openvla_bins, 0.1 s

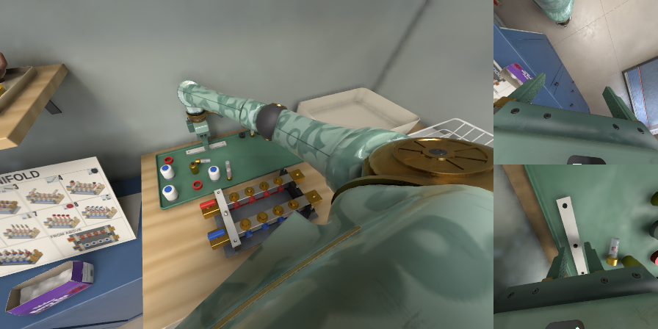R -171 -89 692, 2 65 76, 37 71 -61, 33. L -446 394 44, -1 64 76, -31 73 -61, 110. Base. Head -42 50. Camera 1410, 0 -64 -77

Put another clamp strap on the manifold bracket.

128 130 131 128 128 128 76 128 128 128 128 128 128 255 128 128 128 128 128
